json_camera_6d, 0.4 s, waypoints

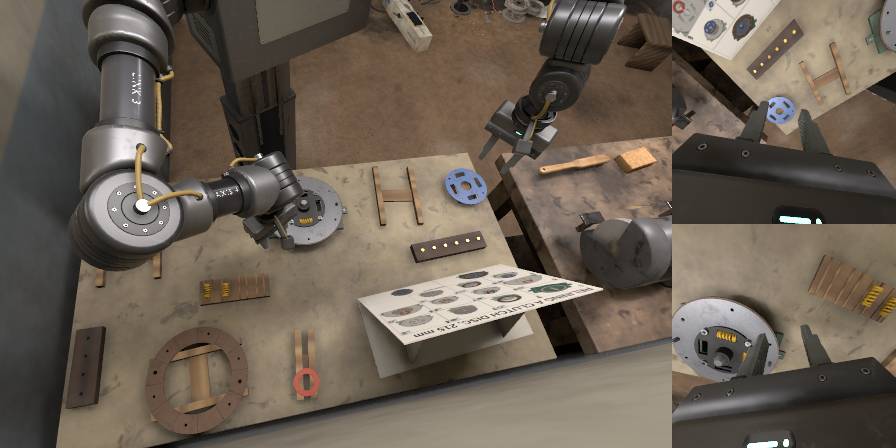R -150 31 840, -9 45 89, -72 58 -37, 46. L 340 -135 745, -9 45 89, -77 -60 23, 43. Base. Camera 878, 9 -45 -89
{"right": {"position": [-0.150, 0.031, 0.840], "rotation": [0.684, 0.676, -0.272, -0.723, 0.583, -0.369], "gripper": 0.046}, "left": {"position": [0.340, -0.135, 0.745], "rotation": [-0.635, 0.661, -0.399, -0.767, -0.601, 0.225], "gripper": 0.043}, "base": [0.000, 0.000, 0.000]}

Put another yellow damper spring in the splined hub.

{"right": {"position": [-0.201, 0.075, 0.817], "rotation": [0.934, 0.349, -0.080, -0.346, 0.823, -0.450], "gripper": 0.046}, "left": {"position": [0.339, -0.135, 0.745], "rotation": [-0.635, 0.662, -0.399, -0.767, -0.600, 0.225], "gripper": 0.043}, "base": [0.000, 0.000, 0.000]}
